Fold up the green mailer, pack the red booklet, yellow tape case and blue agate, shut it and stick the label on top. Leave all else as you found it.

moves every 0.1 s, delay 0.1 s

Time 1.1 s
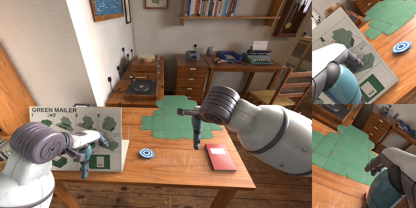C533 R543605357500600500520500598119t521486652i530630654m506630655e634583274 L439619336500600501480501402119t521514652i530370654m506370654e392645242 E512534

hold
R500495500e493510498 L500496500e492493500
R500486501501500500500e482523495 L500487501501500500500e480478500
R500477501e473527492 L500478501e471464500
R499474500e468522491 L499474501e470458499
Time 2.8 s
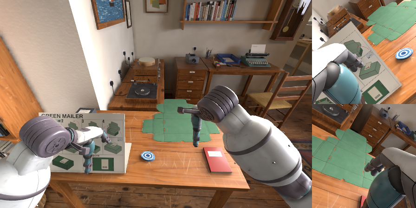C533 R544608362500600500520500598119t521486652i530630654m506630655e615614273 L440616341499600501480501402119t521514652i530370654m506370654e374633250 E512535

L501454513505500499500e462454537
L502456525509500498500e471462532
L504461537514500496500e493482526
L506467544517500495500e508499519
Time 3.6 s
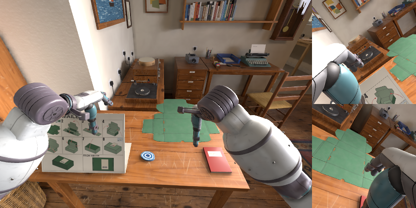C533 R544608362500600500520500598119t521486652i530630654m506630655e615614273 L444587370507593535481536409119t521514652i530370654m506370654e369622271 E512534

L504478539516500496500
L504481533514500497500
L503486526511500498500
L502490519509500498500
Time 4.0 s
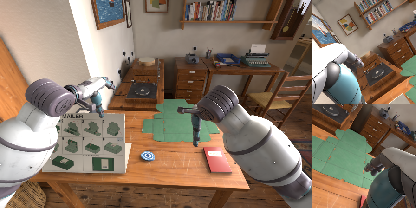C533 R544608362500600500520500598119t521486652i530630654m506630655e615614273 L445579384511585552483553417119t521514652i530370654m506370654e374624275 E512535

L501494512
L501497506503500499500
hold
L500500500
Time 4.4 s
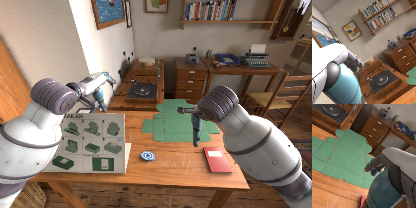C533 R544608362500600500520500598119t521486652i530630654m506630655e615614273 L446577388512582556483557420119t521514652i530370654m506370654e376625275 E512534

hold
hold
L501499500
L504497502501500500500
L508494505503501499500e499496505
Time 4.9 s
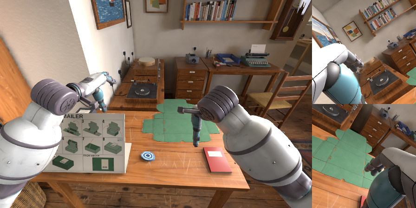C533 R544608362500600500520500598119t521486652i530630654m506630655e615614273 L446577388512582556483557420119t521514652i530370654m506370654e377625276 E512534

L512491508504502499500e496493508
L516488510505503499500e495490510
L520484512507504498500e496488513
L524481513508504497500e495485514
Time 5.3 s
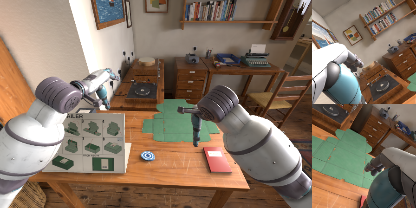C533 R544608362500600500520500598119t521486652i530630654m506630655e615613273 L452572391515578560482562424119t521514652i530370654m506370654e375621280 E512534

L527480514509505497500e493483516
L531478513510506497500e493480518
L533478513511508497500e492479518
L535477512511509497500e491475518
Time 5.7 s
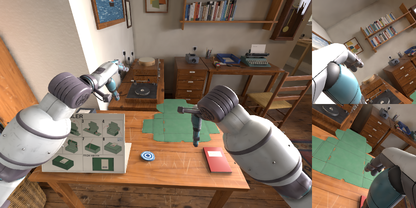C533 R544608362500600500520500598119t521486652i530630654m506630655e615614274 L463563397522570568479572433119t521514652i530370654m506370654e372613287 E512534

L536478511511510497500e490473518
L537479508511511497500e489470517
L537483506511512497500e488469516
L535484504510513497500e488467515
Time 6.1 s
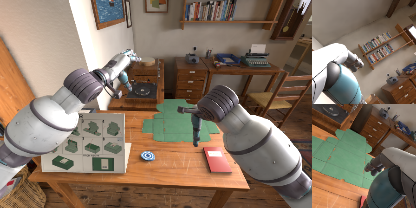C533 R544608362500600500520500598119t521486652i530630654m506630655e615613273 L478554401533558574473581448119t521514652i530370654m506370654e369602295 E512534

L533489502509514498500e487466513
L530492499508515499500e486464511
L526498497507515500500e485463509
L521503496506516501500e485463506
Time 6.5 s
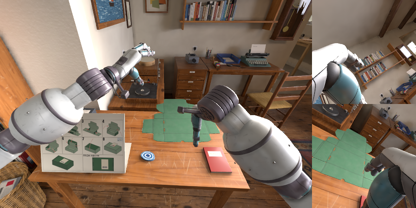C533 R544607362500600500520500598119t521486652i530630654m506630655e615614273 L492550401548549573467587464119t521514652i530370654m506370654e364588300 E512535

L516508495504516502500e485463504
L510511494502516502500e485464501
L505516492501515503500e484465499
L499519492499515504500e484466497
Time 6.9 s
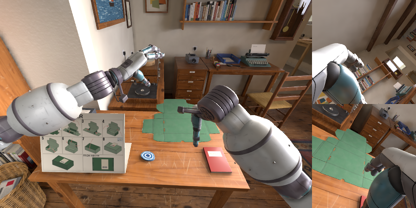C533 R544608362500600500520500598119t521486652i530630654m506630655e615614273 L499553399561547564458588476119t521514652i530370654m506370654e358574301 E512534

L494522491498514505500e485467495
L488522491497513505500e486469493
L484523491496512505500e486471492
L481525491494511506500e487475491
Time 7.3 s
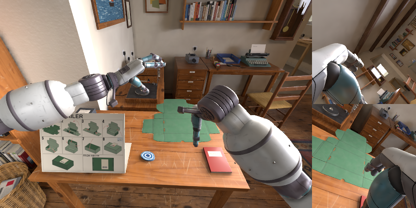C533 R544607362500600500520500598119t521486652i530630654m506630655e615614273 L496562395568552552448584483119t521514652i530370654m506370654e353563298 E512535

L479524491494510505500e488476491
L478522491494509506500e489477491
L477522491494508505500e490480491
L479519492494507505500e492484492
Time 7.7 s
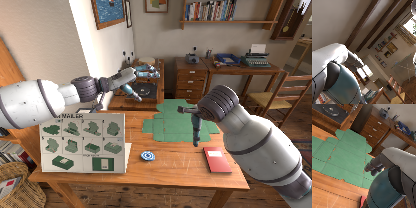C533 R544607362500600500520500598119t521486652i530630654m506630655e615614273 L488571390570560538440579485119t521514652i530370654m506370654e348555294 E512534

L480517492494505504500
L482515493494504504500
L484511494495504503500
L488509495497503503500
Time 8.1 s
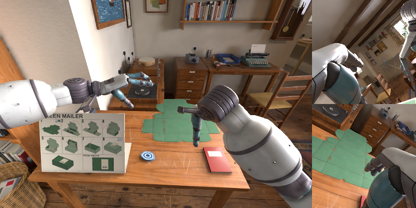C533 R544607362500600500520500598119t521486652i530630654m506630655e615613273 L480578387569567529435574483119t521514652i530370654m506370654e345551291 E512535

L493506497498502502500
L496504499
hold
hold
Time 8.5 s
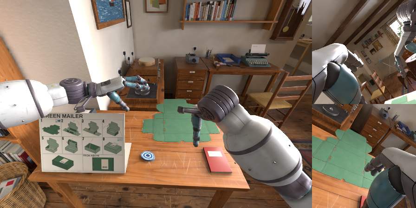C533 R544607362500600500520500598119t521486652i530630654m506630655e615613273 L477581385568569525433573483119t521514652i530370654m506370654e345551290 E512534

hold
B501501499
B504504495
B508509487
B514515479
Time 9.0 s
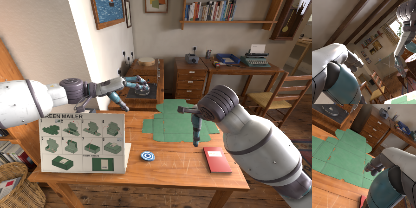C533 R544607362500600501520500598119t521486652i530630654m506630655e615614274 L477580386568569526433573483119t521514652i530370654m506370654e345551292 E512534

B519520471
B524525465
B528528459
B532532454
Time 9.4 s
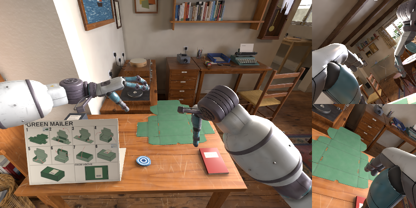C533 R544607362500600501520500598119t521486652i530630654m506630655e615614274 L477581386568569526433573483119t521514652i530370654m506370654e345551294 E512534

B535534450
B537537447
L500501501 B539538445
B539538444
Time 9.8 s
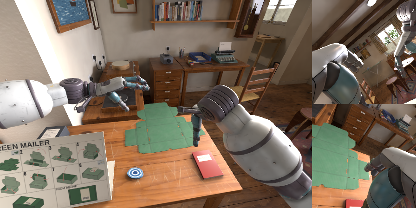C533 R544607362500600501520500598119t521486652i530630654m506630655e615614273 L477581386568569525433573483119t521514652i530370654m506370654e345551295 E512534

B538537445
B537536447
B535534451
B532531455
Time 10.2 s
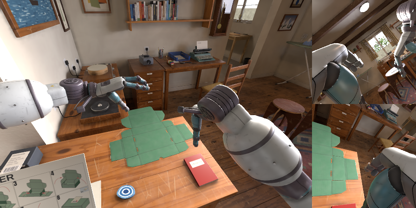C533 R544607362500600500520500598119t521486652i530630654m506630655e615613273 L477581385568569525433573483119t521514652i530370654m506370654e345551294 E512535

B527528460
B523524465
B518519472
B514514480
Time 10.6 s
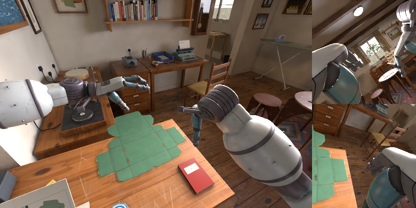C533 R545607362500600500520500598119t521486652i530630654m506630655e615613273 L477581385568569525433573483119t521514652i530370654m506370654e345550292 E512535

B508509488
hold
hold
hold
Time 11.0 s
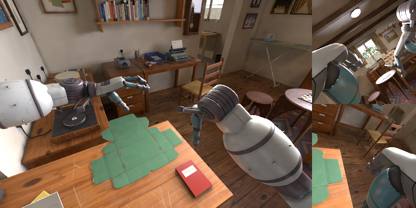C533 R544607362500600500520500598119t521486652i530630654m506630655e615613273 L477581385568569525433572483119t521514652i530370654m506370654e345550289 E512535

hold
hold
hold
hold
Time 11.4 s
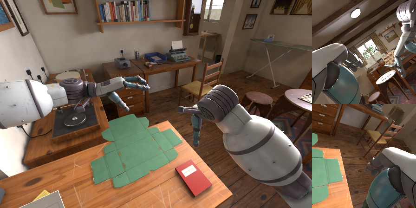C533 R544607362500600500520500598119t521486652i530630654m506630655e615613273 L477581385568569525433572483119t521514652i530370654m506370654e345551290 E512534

hold
hold
hold
hold
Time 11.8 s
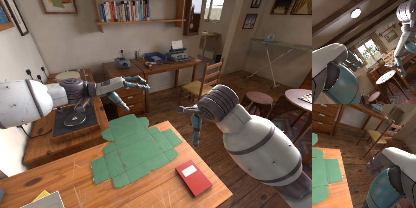C533 R544607362500600500520500598119t521486652i530630654m506630655e615613274 L477581385568569525433573483119t521514652i530370654m506370654e345551290 E512534

E511510
E534528
E559549
E569557
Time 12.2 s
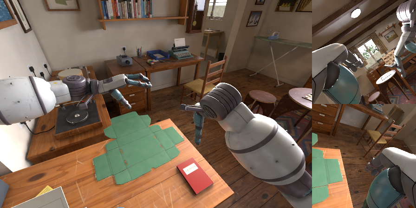C536 R553606360500600500526500596119t521486652i530630654m506630655e618612267 L487580387570569521432573487119t521514652i530370654m506370654e349549300 E515538

E557547
hold
hold
hold
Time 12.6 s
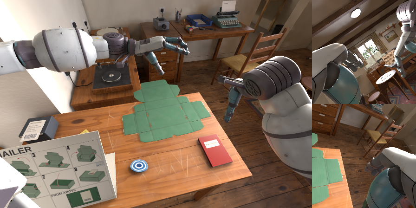C547 R580603347500600500547500588119t521486652i530630654m506630655e623609242 L523576389573569505431573502119t521514652i530370654m506370654e368546335 E528548

hold
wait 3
Li499500500m500503500
Li497500500m500524497
Li494500500m501557479
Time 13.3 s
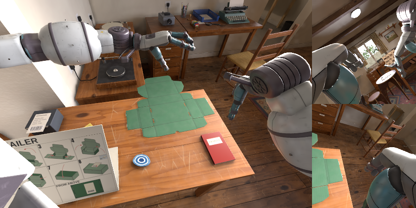C547 R581603347500600500548500588119t521486652i530630654m506630655e623609241 L524576389573569504431573503119t521514652i529370654m506373654e369546336 E529548

Li493500499m502566451
Lm502544447
Lm502516464
hold
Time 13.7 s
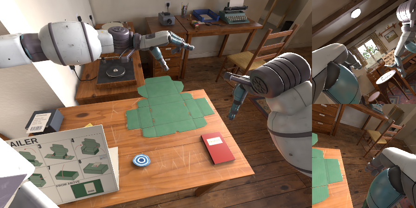C547 R581603347500600500548500588119t521486652i530630654m506630655e623609241 L524576389573569504431573503084t521514652i522374654m508444602e369546336 E529548

Lm500501495
hold
Ri499500500m500497500
Ri497500500m500476497
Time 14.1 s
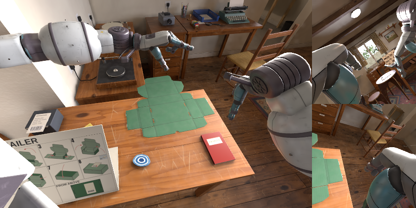C547 R581603347500600500548500588119t521486652i530630654m506630654e623609241 L524576389573569504431573503083t521514652i522374654m508446593e369546336 E529548

Ri494500500m501442479
Ri493500499m502434450
Rm502456446
Rm502484464
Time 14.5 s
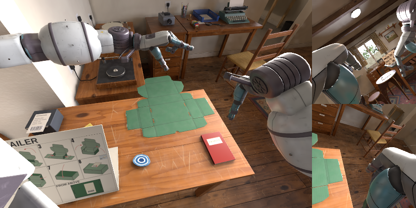C547 R581603347500600500548500588087t521486652i523627654m507561617e623609241 L524576389573569504431573503083t521514652i522374654m508446593e369546336 E529548

hold
hold
R497505505500496500500m500500499 L496507499500499503500
R494510511500491500500 L491516497499498506500
